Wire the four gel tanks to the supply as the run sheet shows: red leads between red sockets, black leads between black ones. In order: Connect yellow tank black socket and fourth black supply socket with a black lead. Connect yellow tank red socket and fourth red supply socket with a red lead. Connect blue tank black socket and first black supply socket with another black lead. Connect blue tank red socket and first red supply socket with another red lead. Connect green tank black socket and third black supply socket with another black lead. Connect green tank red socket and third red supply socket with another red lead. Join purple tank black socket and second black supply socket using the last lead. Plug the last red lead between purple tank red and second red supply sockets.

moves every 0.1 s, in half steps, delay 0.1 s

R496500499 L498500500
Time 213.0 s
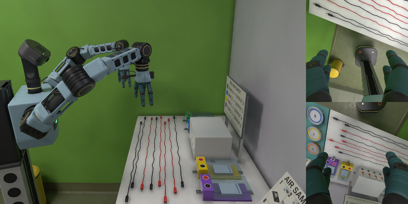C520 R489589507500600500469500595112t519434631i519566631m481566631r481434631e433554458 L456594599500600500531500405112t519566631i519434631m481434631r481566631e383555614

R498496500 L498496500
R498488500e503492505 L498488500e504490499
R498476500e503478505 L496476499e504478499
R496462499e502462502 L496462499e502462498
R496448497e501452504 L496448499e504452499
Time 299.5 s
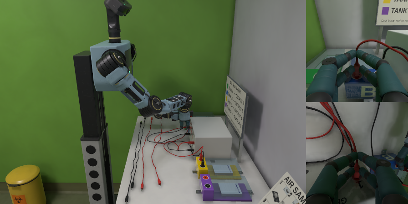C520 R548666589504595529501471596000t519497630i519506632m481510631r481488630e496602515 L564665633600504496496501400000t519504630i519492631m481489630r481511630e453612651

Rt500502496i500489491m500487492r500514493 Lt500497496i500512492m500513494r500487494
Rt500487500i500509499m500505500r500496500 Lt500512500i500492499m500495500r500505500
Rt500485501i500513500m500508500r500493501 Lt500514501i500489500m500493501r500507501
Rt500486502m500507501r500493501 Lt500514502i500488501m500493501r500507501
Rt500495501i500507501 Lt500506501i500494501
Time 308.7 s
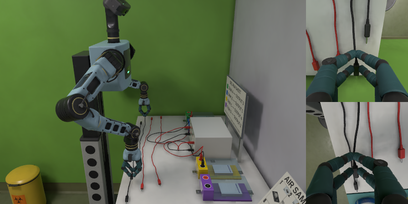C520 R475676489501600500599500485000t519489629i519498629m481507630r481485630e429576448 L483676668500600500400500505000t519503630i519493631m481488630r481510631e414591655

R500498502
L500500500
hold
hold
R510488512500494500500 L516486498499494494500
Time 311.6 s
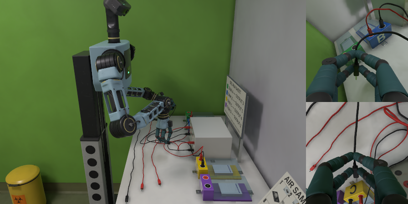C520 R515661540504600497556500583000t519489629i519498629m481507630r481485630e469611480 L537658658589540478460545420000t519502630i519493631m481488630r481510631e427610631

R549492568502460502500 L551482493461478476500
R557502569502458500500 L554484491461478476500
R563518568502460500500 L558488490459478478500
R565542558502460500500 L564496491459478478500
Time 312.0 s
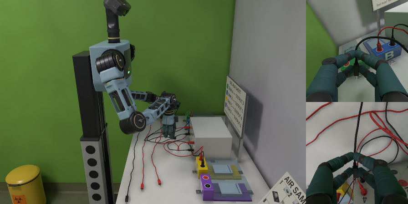C520 R523660551503600499536500593000t519489629i519498629m481507630r481485630e479610489 L545655657595524482475531408000t519502630i519493631m481488630r481510631e435613626

R565564543502464500500 L568504491461478478500
R555574526502472500500 L568510493464478481500
R544574514502482498500 L561516495470482486500
R532560504 L551518493477486489500
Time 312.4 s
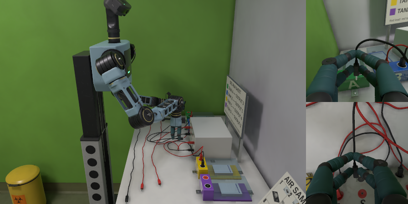C520 R534669559502600500516500599000t519489629i519498629m481507630r481485630e487608498 L556655656599509490489512401000t519502630i519493631m481488630r481510631e446617621

R522546499t499528483 L541518496485490494500
L527512496
R504514499
L504502499
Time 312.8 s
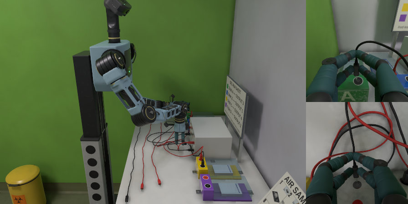C520 R539677560503600500512499599000t519489629i519498629m481507630r481485630e489608502 L564658656600503495495501400000t519502630i519493631m481488630r481510631e455618619

hold
L498500500500500500500
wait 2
R498498498498500500500
hold
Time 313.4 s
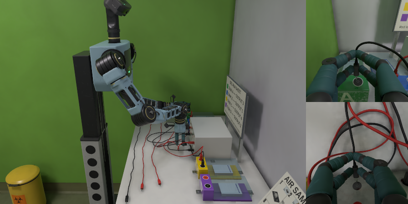C520 R539678560503600501512499599000t519489629i519498629m481507630r481485630e489608502 L565658656600503496496501400000t519502630i519493631m481488630r481510631e456618619

L496496497
hold
hold
L496498499
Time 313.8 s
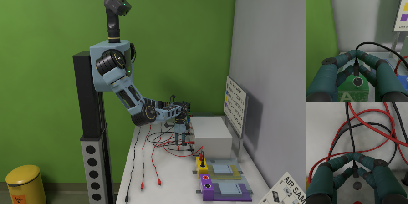C520 R539678560503600500512500599000t519489629i519498629m481507630r481485630e489608502 L565658656600503496496501400000t519502630i519493631m481488630r481510631e456618619

hold
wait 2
R504500499 L503498494
R512500500 L505500491
R516498498 L505508491
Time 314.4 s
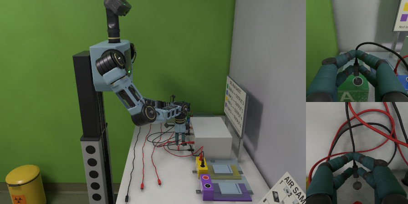C520 R539678560503600500512500599000t519489629i519498629m481507630r481485630e489608502 L564658656600503496496501400000t519502630i519493631m481488630r481510631e456618619

R516498498 L503516494
R516498498 L500518498
R514498498 L498516500
R512498498 L498514500
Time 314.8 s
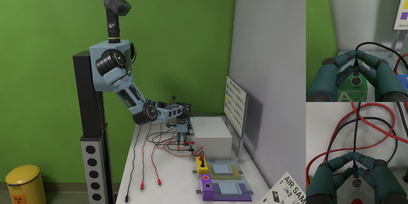C520 R542678560503600500512500599000t519489629i519498629m481507630r481485630e490607504 L565660655600503496496501400000t519502630i519493631m481488630r481510631e457618619

R510498499 L496510499
L496508497
hold
hold
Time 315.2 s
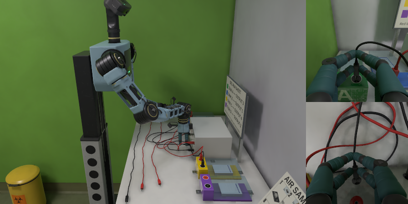C520 R544678560503600500512500599000t519489629i519498629m481507630r481485630e491606505 L565662655600503496496501400000t519502630i519493631m481488630r481510631e459618619

hold
R510498499 L498508500
R516498498 L496516499
R525498497 L496524499
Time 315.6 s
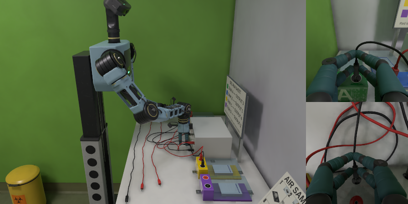C520 R544678560503600500512500599000t519489629i519498629m481507630r481485630e492606505 L565662655600503496496501400000t519502630i519493631m481488630r481510631e459618619

R529498498 L498526500
R529498498 L498528500
R531498498 L498530500
hold
